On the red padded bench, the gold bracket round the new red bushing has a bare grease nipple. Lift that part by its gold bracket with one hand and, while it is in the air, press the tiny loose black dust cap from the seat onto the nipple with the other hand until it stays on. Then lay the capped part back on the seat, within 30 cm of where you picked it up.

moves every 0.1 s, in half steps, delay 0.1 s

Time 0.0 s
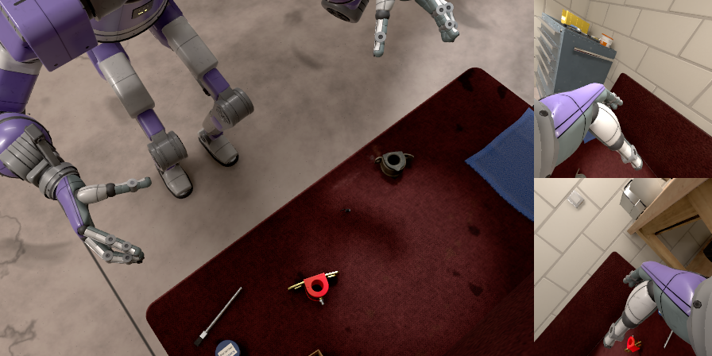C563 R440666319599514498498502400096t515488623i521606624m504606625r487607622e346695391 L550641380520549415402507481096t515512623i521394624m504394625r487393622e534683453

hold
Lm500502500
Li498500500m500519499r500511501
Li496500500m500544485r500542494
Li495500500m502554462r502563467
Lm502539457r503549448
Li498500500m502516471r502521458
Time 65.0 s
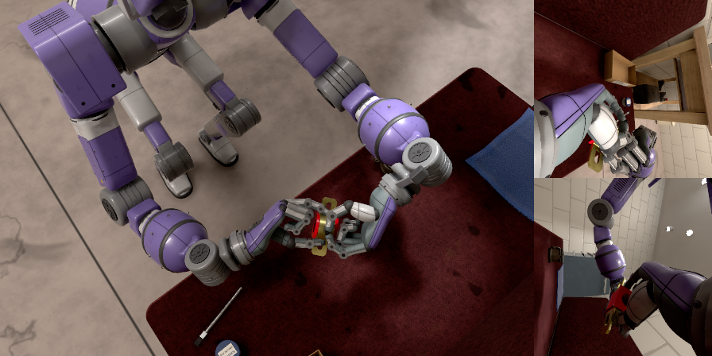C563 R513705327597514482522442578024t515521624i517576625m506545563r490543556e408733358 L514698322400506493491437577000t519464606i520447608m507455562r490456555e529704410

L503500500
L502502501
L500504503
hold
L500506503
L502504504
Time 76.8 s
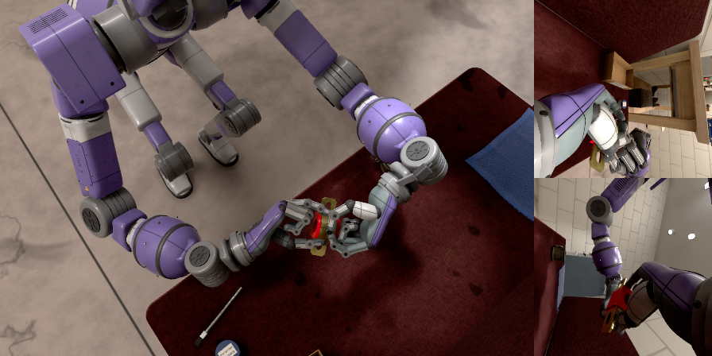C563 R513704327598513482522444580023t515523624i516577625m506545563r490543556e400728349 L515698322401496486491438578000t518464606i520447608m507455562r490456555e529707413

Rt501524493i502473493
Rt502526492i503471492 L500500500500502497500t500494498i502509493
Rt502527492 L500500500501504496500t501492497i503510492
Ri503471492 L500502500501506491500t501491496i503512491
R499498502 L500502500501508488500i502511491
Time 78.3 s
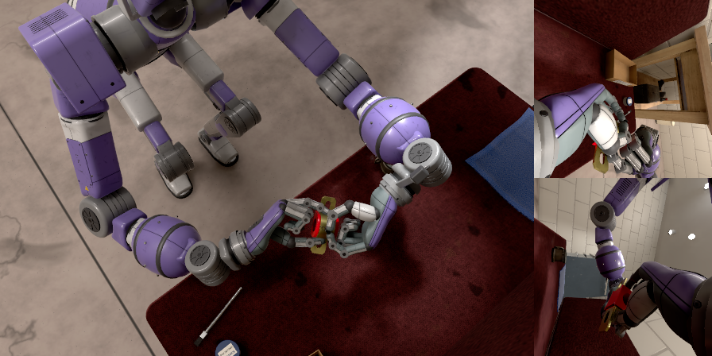C563 R513705328598513483522444580023t518523624i515576625m506545563r490543556e400728349 L514700323400505493491438578000t519464606i520447608m507455562r490456555e530704412

hold
hold
hold
Rt497531489i504467490 Lt500484491i503516487
Rt497532488i504466489 L498510506
Lt501483490i504518486
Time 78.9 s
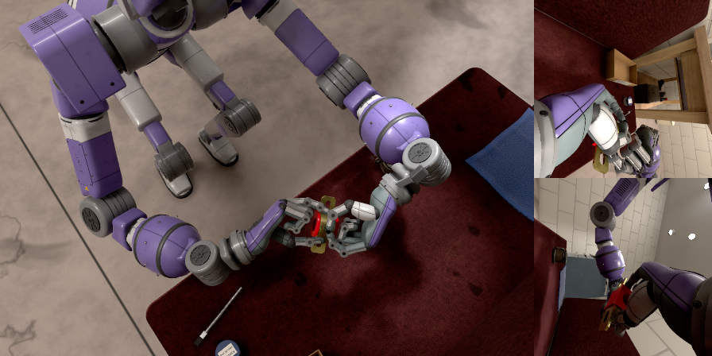C563 R513706328598513483522444580023t518523624i518576625m506545563r490543556e400728349 L514700323400505493491438578000t519464606i520447608m507455562r490456555e530705412

L498512506t500483491
hold
L500514507
L500514507
L499514509
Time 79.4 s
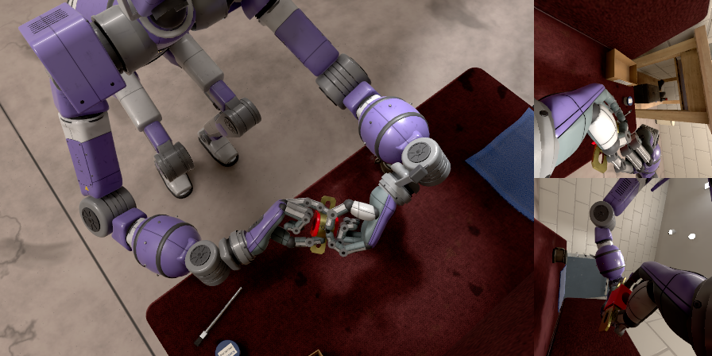C563 R513706328598514483522444580023t518523624i518576625m506545563r490543556e400728350 L514701324400505493491438578000t519464606i519447608m507455562r490456555e530705412

L498514506
Rt500532489
hold
hold
hold
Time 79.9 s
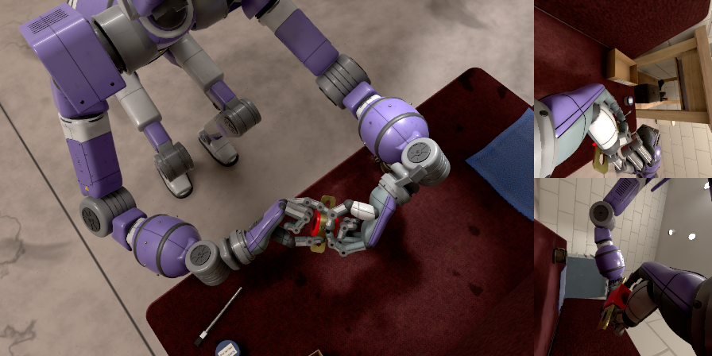C563 R513706328598513483521444580022t522523624i518576625m506545563r490543556e400728350 L514701324400505493491438578000t519463606i519447608m507455562r490456555e530705412

hold
L499506504
Rt495531489i501467489 L499502502
L501498498
R500492490 L502496497
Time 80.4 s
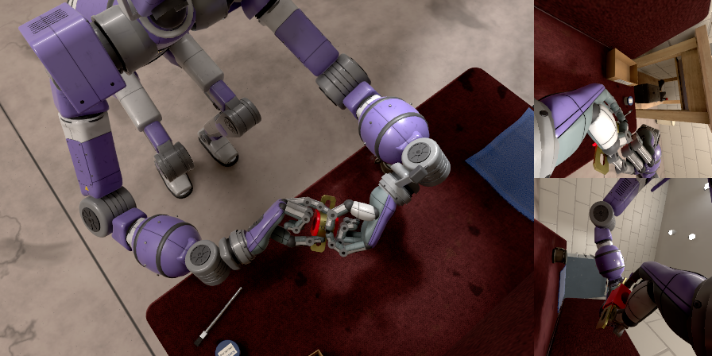C563 R513705328598513483521445580022t521523624i516576625m506545563r490543556e400728349 L514701323400505493491438578000t519463607i519447608m507455562r490456555e530705412

R500494490500500497500t496530490i503468491 L501496498500502500500
R499496492501496496500 L500498497499504502500
R500496493503492492500 L500500500499506504500
R500498493503488490500 L500502500499506504500t500484491i504517486
R500498493503486490500 L500502503499506504500
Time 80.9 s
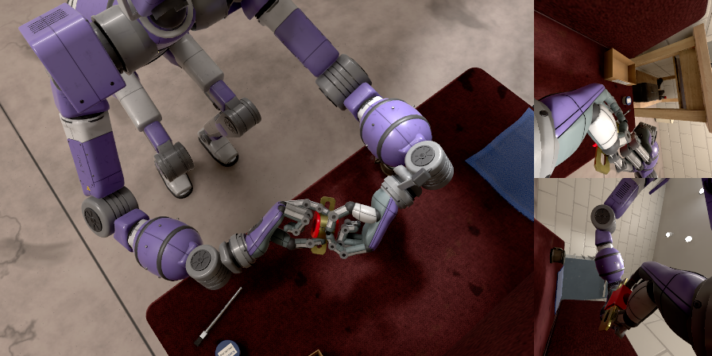C563 R513705327599510487516443581022t517523624i515577625m506545563r490543556e403728350 L514699322400503496495438578000t518463607i519447608m507455562r490456555e530702409

R497498493503486490500 L499502502498508506500
R499498494503488490500 L499504502498508506500
R499498494503490492500
L501506506500502503500
R501496496501498498500 L500508507
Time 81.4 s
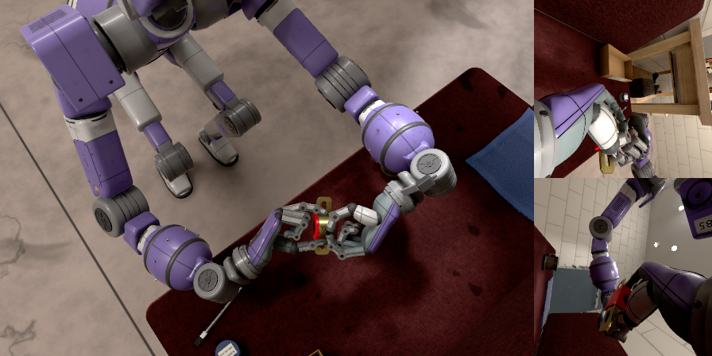C563 R513705327600502499502441581022t517523624i515577625m506545563r490543556e408727349 L514699323400500501501439579000t518463607i519447608m507455562r490456555e529700407

L500510507
L500512507
L499512509
Rt497529490 L497514510
L497514510
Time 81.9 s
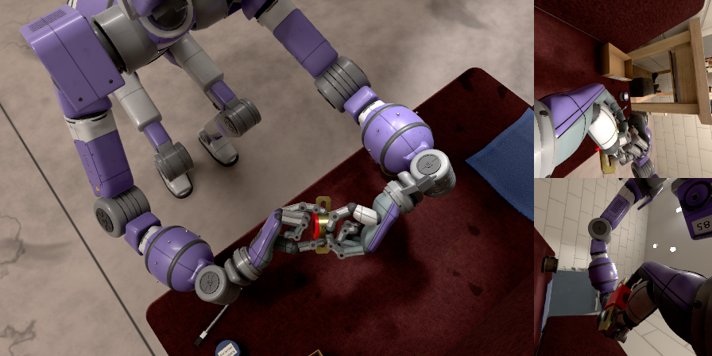C563 R513706328600502500501441581022t519524624i516577625m506545563r490543556e408728349 L514701323400499501502439579000t519463607i519447608m507455562r490456555e529702408

L499514509
R500488490t500529490 L499514509
hold
Lt501483489i503516488
hold
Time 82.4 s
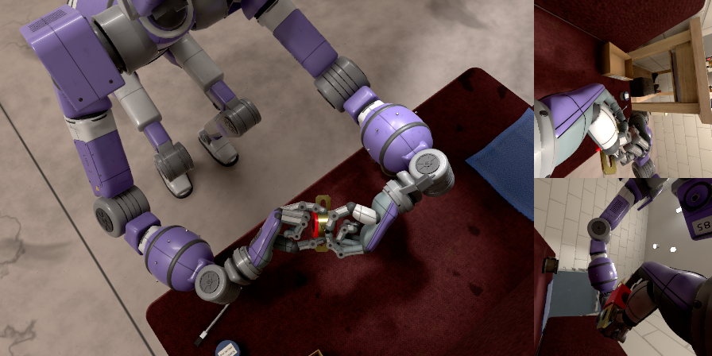C563 R513706328600502500501441581022t522524624i516577626m506545563r490543556e408728349 L514701324400499501502439579000t519463607i519447608m507455562r490456555e529702408

Rt497528491i503469491
Rt496526492i502470492 L499506504t500485491i503515490
Rt496525492i502471492 L500500500t500486491
Rt495524493i501472493 L501496496i502514490
Ri502473493 L501494496t500489494i502511493
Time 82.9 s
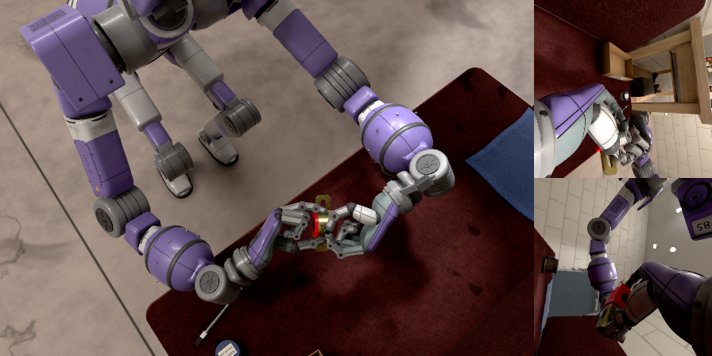C563 R513705328600502500501441581022t522524624i516577626m506545563r490543556e408727349 L514701323400499502502439579000t519463607i519447608m507455562r490456555e529701407

Rt497524493 L501492496t500496498i501504498
Ri502474494 L501492496t500501500i499500500
R501498498500504500500 L502494497501498498500t500501500i499499500
R500498500499506504500t500524493 L501496498501494496500t500502500i499498500
R499498502499512509500i503475494 L501496498502490494500t500503500i500498500e511508520
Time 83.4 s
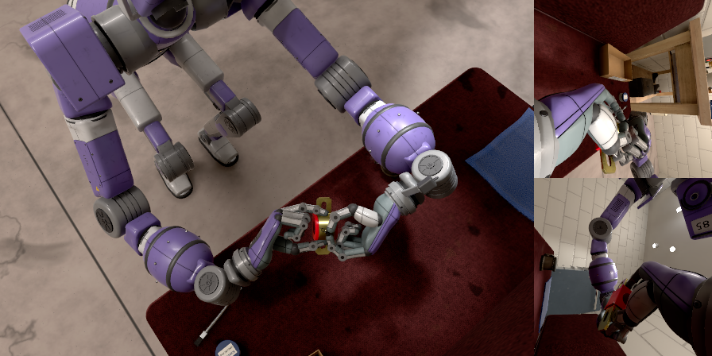C563 R513705327600502498503441581023t518523624i515577625m506545563r490543556e407727349 L515699322400500501500438578000t519464607i519446609m507455562r490456555e529700407

R499498504497516510500 L501496498501488491500t500506500i499493499m500501502r500501502
R501498506497516510500 L501496498501486491500t499505501i499491499m500501506r500502506
R501496506497516510500 L501496498501486491500t499502500i499494499r500503506
R500498503498512506500 L500496500502490494500m500500506r500502506
R499498502499506504500 L500496500501494496500m500500506r500501505
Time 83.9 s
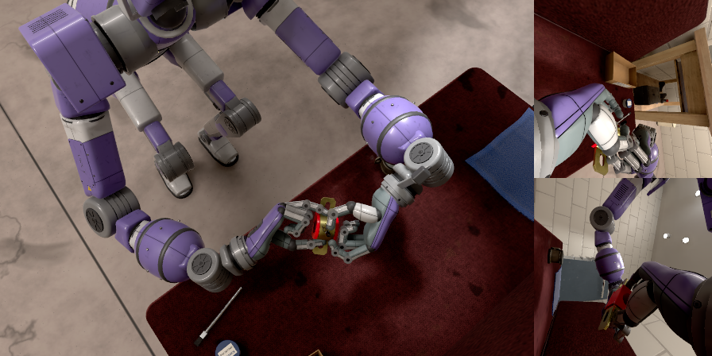C563 R513704327598511484520444580023t518523624i515577625m506545563r490543556e401728349 L515698321401508489487438577008t518470607i518437608m507456568r490459561e531703412

Rt502524493
R500498500 Lr500500502
Lm499500502
Lm499500502
Lm499500502
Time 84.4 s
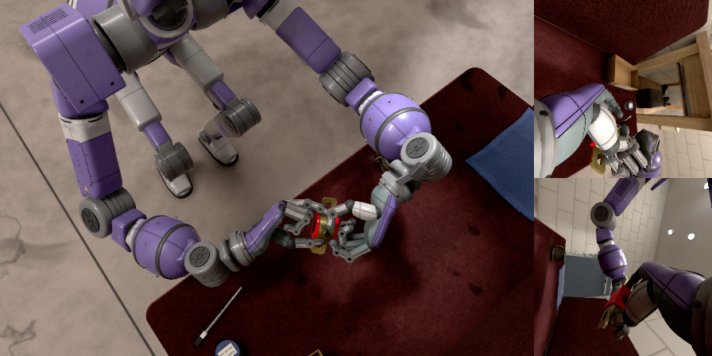C563 R513704327598513482522444580023t520523624i515576625m506545563r490543556e400728349 L515698321401509488485438577008t518469607i518437608m506456573r490460566e532703412

Rt500527491i504473493 Lt499497500i500503500
Rt500529490i504471492 L498500499501500498500t500497499i501502499m501500500
L498500499501504496500t500493497i501507497m501500498r500500498
L497500500503508490500t501488494i502511494m500500497r500500497
L496500499503512485500t501487493i502511494m500500497r500500497
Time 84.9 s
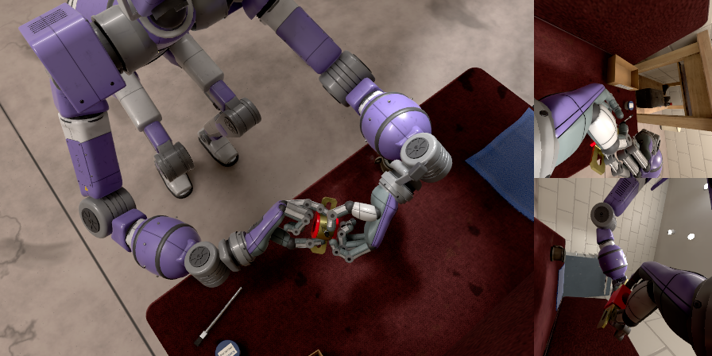C563 R513704327598512482522444580022t521523624i515576625m506545563r490543556e400728349 L515698321401511490485437577000t518464605i519442606m507457573r490460565e532701411

L495498497503514482500t501492497i501506498m500500497r500500497
R500500500500502500500 L495498497503516482500t499508504i498493505m500500502r500500503
L494498498504514483500
L494498498503512485500i499494503
L497498498501508488500t500505502m500500502
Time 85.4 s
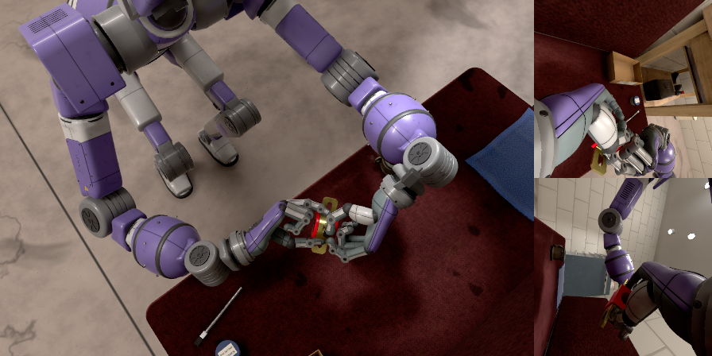C563 R513704327597513482522444580022t521523624i514576625m506545563r490543556e400728349 L514698321404526503485437576001t517464605i518440608m506457573r490460565e532693405

Lt500502501
L500500500501502498500
hold
Lt500495500i500505500
hold
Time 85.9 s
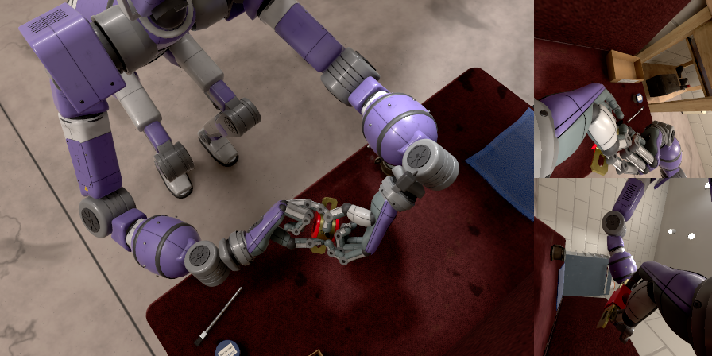C563 R513704327597513482522444580022t521523624i514576625m506545563r490543556e400728349 L514698321405530506485437576004t517467607i518440608m506457574r490460566e532692404

Li500505500
Lt500500499i500503500
Lt501499497i501504497m500500499r500500499
Lt502494495i502508494m500500497r500500497
Lt501490494i502510493m500500497
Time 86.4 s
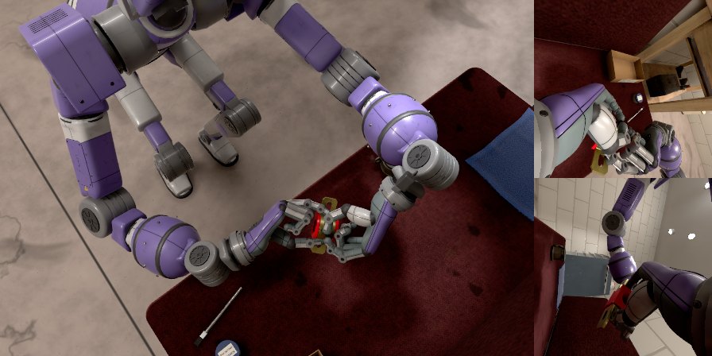C563 R513704327598513482522444580022t521523624i515576625m506545563r490543556e400728349 L513698321405530506485437576000t518463605i519445607m507457573r490460565e532692404

Lt501494497i501506497m500500497r500500497
Lt500496500i500503500m500500497r500500497
L499504504t500499500i500501501m500500497
L499506504t500500501i500501501m500500497r500499498
L500508507t500499500m500499499
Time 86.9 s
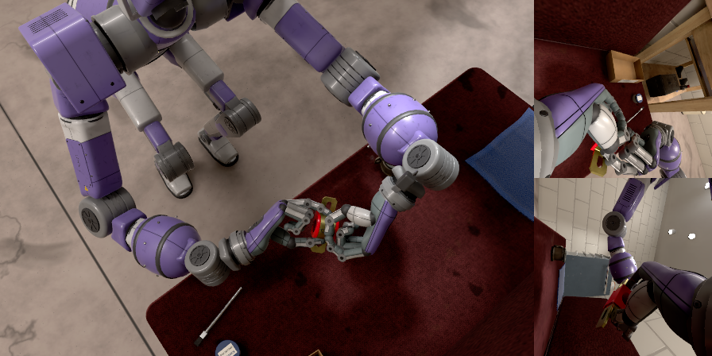C563 R513705327598513482522444580022t522524624i515577625m506545563r490543556e400728349 L513698321405530506485437576000t518460604i519449606m507457568r490460560e532692405

Rt497529491 L500510507m500499501r500499500
L501510508i500502500r500500502
L501510508m500500502
L500510510
L500512510
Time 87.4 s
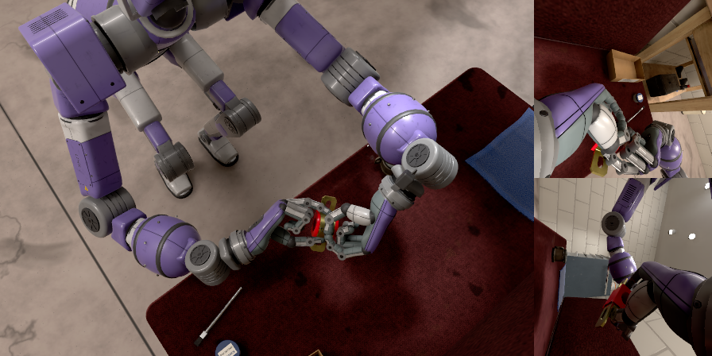C563 R513705328598513482522445580022t522524624i516577625m506545563r490543556e400728349 L514699322405530506485438577000t518460605i519449606m507456569r490459562e532693406

L500514510t500498499
L500514510t500497499i501504498
L500514510
hold
Lt499496499i501506497m500500499r500500499
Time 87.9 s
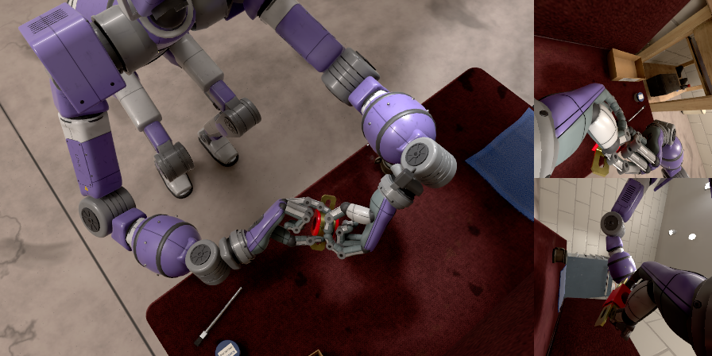C563 R513706328598513483522445580022t523524624i516577625m506545563r490543556e400728349 L514700323405530506485438577000t519460604i520448607m507456570r490459562e532694407

hold
Lt499495498i501507496m500500498
hold
Rt495529490i503468491 L500510507t499494498i500509495r500500499
L499510509
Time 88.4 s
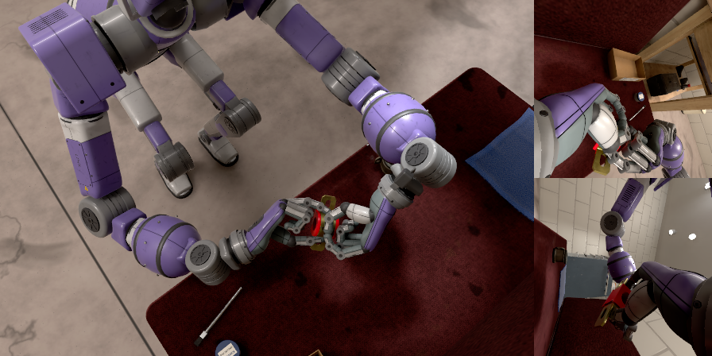C563 R513706328598513483522445580022t523524624i516577625m506545563r490543556e400728349 L514700323405530506485438577000t520460604i522448607m507456568r490459561e532694407

L501510508t500492496m500500499r500499499
L503510507t500491495i502509494r500499499
L501510508t500490495i502510494m500500499
L501510508m500500499r500500499
L501510508t500489494i502511493r500500499
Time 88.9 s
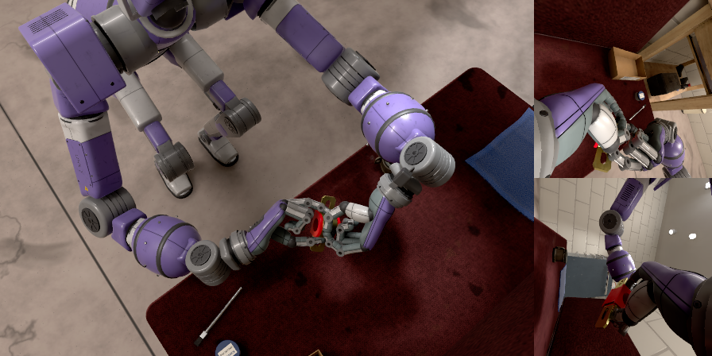C563 R514706328598513483522445580022t522524624i517577626m506545563r490543556e400728349 L513701324405530506485438577000t519459605i519449607m507456566r490458559e533696408

Lt500488493i502512492m500499499r500500499
Lm500499499r500500499
Lt501487492i503513491m500500499
Lt501486492m500500499r500499499
Rt496528490i502469491 L502508504i503514490m500500499r500499499
Rt495527491i501470492 L502504501m500500498r500499499
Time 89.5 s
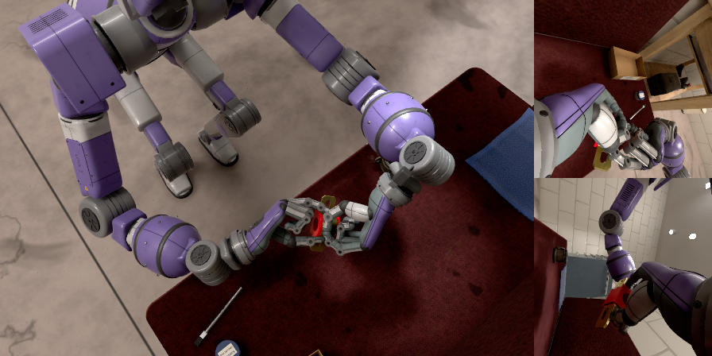C563 R514706328598514483522445580022t522524624i518577626m506545563r490543556e400728349 L513701324405530506485438577000t519459605i519449607m507455564r490457557e533696408

Rt496526491i501471492 L500500500r500500499
L500496497t501487492i503513491
Rt496525492i502472493 L501494496t501489493i503511492m500500501
Ri502473493 L501494496t500497497i501502496m499501505r500502504
L501496498t499506502i499492500m499501509r500501505
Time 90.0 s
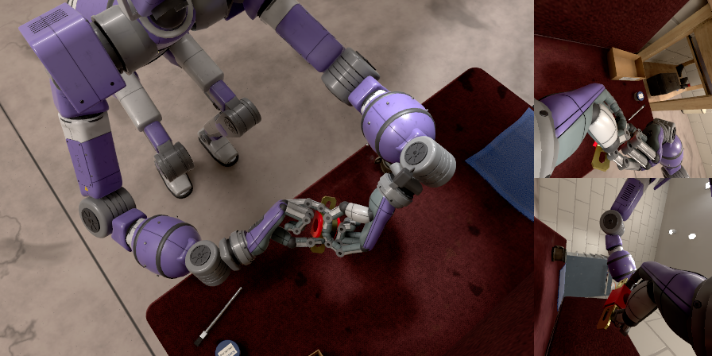C563 R514705327598513482522445580022t520523624i516577625m506545563r490543556e400728349 L513699323405530506485437576000t519459605i519449607m507456565r490458557e532694406

Rt499525492 Lt499510502i499489501m500500506r500503507
L506500499498496503500m500500503r500501506
L510500497497492508500t499507500i499494500m500500502r500501506
L511500498498490513500t499502500i499498500m500500503r500500503
L511498498498490513500m500500503
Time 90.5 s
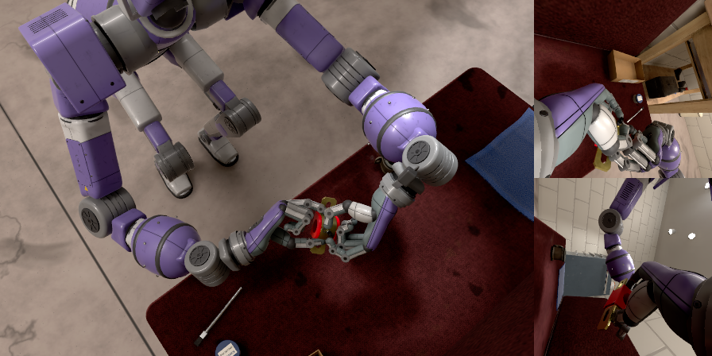C563 R513704327597513482522444580023t519523624i515577625m506545563r490543556e400728349 L515699322403525502485437577008t517469606i518437608m506457572r490460567e532695407

L510500497498490513500t500499500m500499504
L507500497499492509500m500500502
Lm500499500
L503498500499498502500m500500499
hold
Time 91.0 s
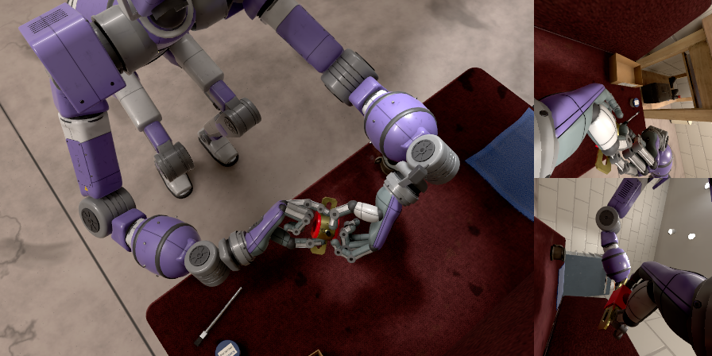C563 R513704327597513482522444580023t519523624i515577625m506545563r490543556e400728349 L516699322402519496485437576007t517469606i518437608m506456575r490460567e532698409

L500500500
hold
Rt501528490i503471492 Lt500499499i500502499r500500499
Rt501529490i503470492 L497500500501500496500t501496498i501505498m500500498r500499498
L497498500501498491500t500499499i500502499m499500500r500500499
L497496500503496485500t501496499i501504499m500500498r500500499
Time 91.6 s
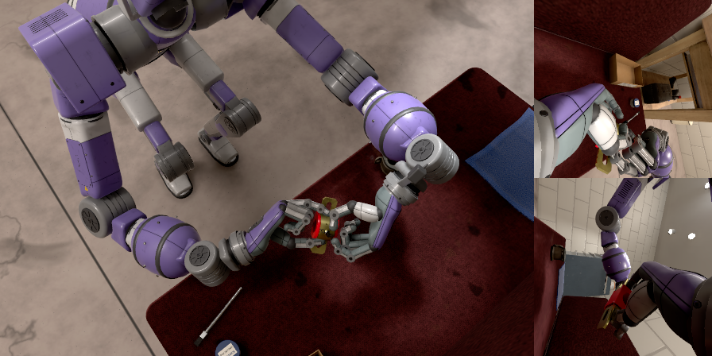C563 R513704327597513482522444580022t520523624i514577625m506545563r490543556e400728349 L516699322403522495482438576003t518466605i518440607m506456573r490460565e533698409

L497498500504496483500t500501501i500498501m500500501r500500501
L496498499504496483500
L496498499502496487500i499498501
L497498500501498491500
L499500502502500494500
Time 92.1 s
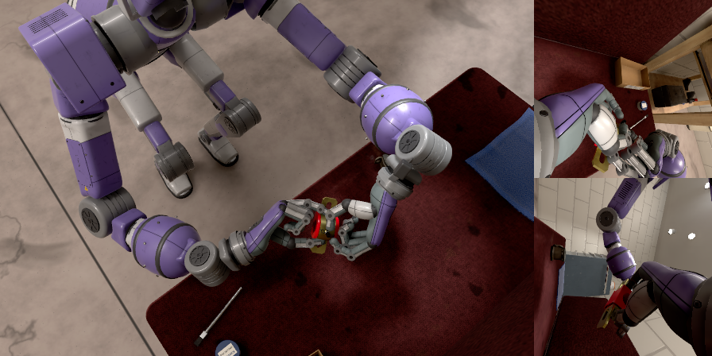C563 R513704327598513482522444580022t520523624i514577625m506545563r490543556e400728349 L515699322406534493472438574004t518467606i518439608m506456574r490460566e534697410

hold
hold
Lt500498501i501503500
Lt500496501i501505500
Lt500496500i501505500
Li500505500
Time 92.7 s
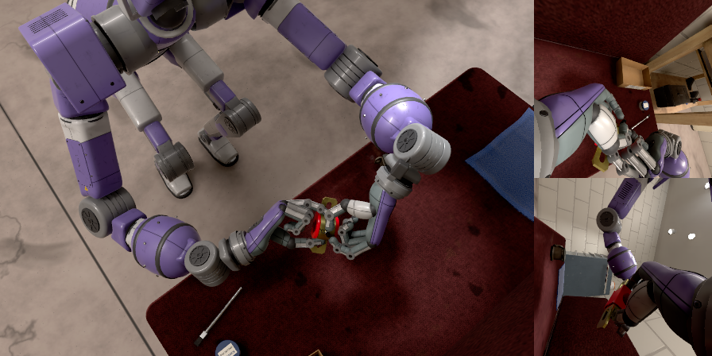C563 R513704327597513482522444580022t520523624i514577625m506545563r490543556e400728349 L515699322407535493471438573000t518464607i519442608m506456574r490460566e534696410

Li500505500
Lt500499500i500500499
Lt500501500i500499499
Lt500497497i501507496m500500499r500500499
Lt501491494i502513494m500500497r500500497
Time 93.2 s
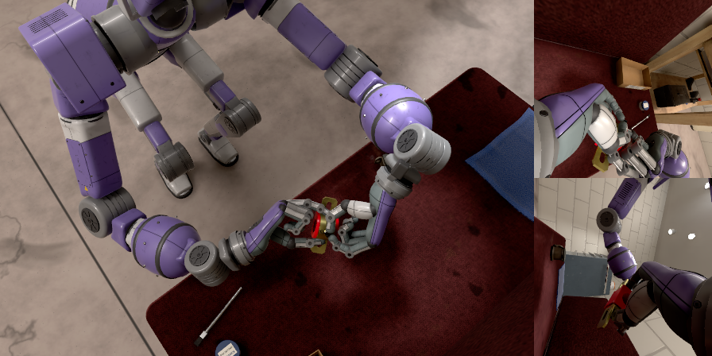C563 R513704327597513482522444580022t520524624i514577625m506545563r490543556e400728349 L515699322407535493471438573000t518463606i519444608m506456574r490460566e534696410

Lt502486491i504516490m500500497
Lt502487493i503513492m500500497r500500497
R500500500500496497500 L500500500499500502500m500500497r500500497
L500500500499502502500t502486492i503512492m500500497r500500497
R500498500501498498500 Lt502485492i503513492m500500497r500500497
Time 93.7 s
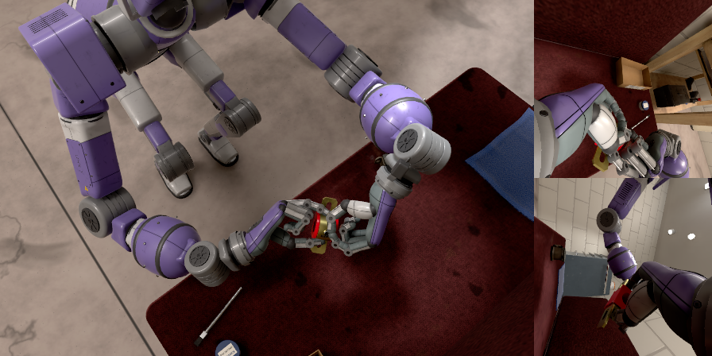C563 R513705327598511483520444581022t520523624i514577625m506545563r490543556e401728349 L515699322406535493472439574000t518461605i520450606m506456569r490460561e534696410

R500498500 Lm500500497r500499497
Lt502485491i503513491m500500497r500499497
Rt498529490i505470492 L500500500t502486492i503512492
Lt501490493i502508494r500501500
Lt500498497i500498498m500499503r500501504
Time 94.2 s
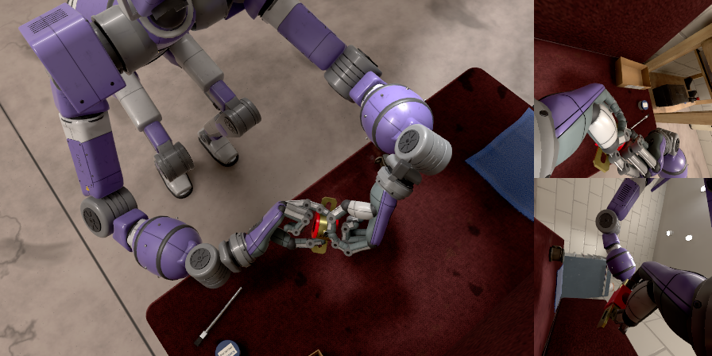C563 R513704327598511483520444580022t520523624i514577625m506545563r490543556e401728349 L515699322406535494472439574000t518460606i519450607m507456565r490459557e534696410

Lt500507500i499489501m500500505r500501508
Lt500509501i499487502m500502505r500500507
Li499490502m500502505r500500505
Lm500500505r500500502
L498500499501502498500i499500500
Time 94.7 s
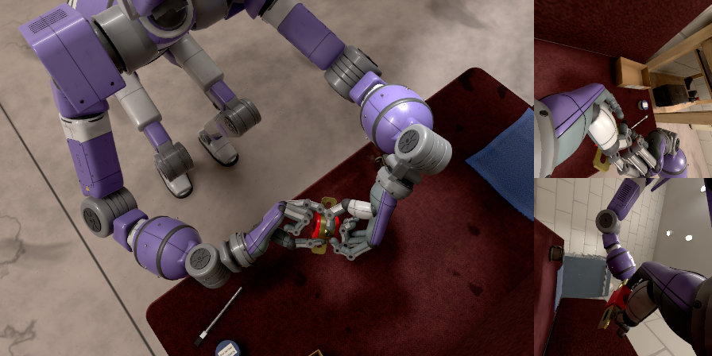C563 R513704327598511483520444580022t519524624i514577625m506545563r490543556e401728349 L515699322406535494472439574006t518468606i518437608m507458572r490460566e534696410

L498500499502504494500t500499500
L497500498503508490500t500499500i500501500
L494500498504510488500
L494500498505512486500
L496500499505510486500
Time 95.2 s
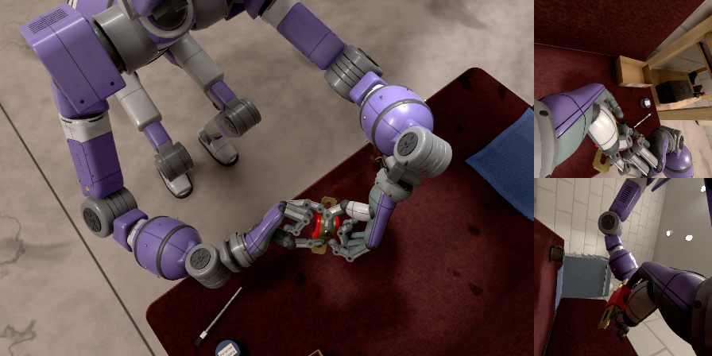C563 R513704327598511483520444580022t519524624i514577625m506545563r490543556e401728349 L514699322409541501473439574006t518468606i518438608m507457574r490460566e534692407

L497500498504508491500
L497502498502506494500
hold
L500500500501500498500
hold
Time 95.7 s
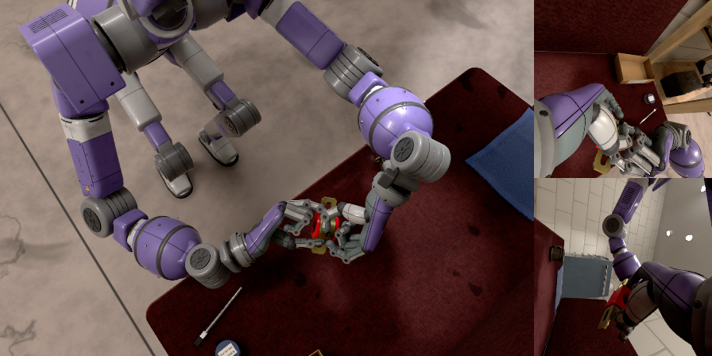C563 R513704327598511483520444580022t519524624i514577625m506545563r490543556e401728349 L514699321412547506473439574006t518468606i518438608m507457574r490460566e533689405

hold
Li500501500
Rt501529490 L502498501t500499500i500501499
Lt500494498i501506497m500500498r500500498
L502498501t500496500i500504500m500499500r499500500
Li500503501r500500501
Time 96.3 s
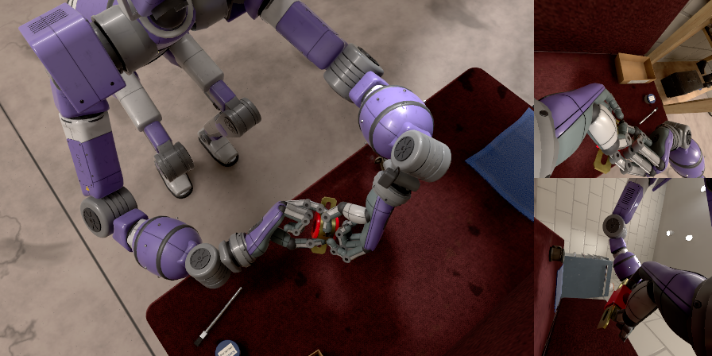C563 R513704327598511483520444580022t520523624i514577625m506545563r490543556e401728349 L514699322412547506472439574000t518464605i519442606m507457573r490460565e533689405

Lt500499501i500502501r500500501
Li501504500
Lt500503500i501505500
Lt501497497i501504497m500500499r500500499
Lt501489494i501509494m500500497r500500497
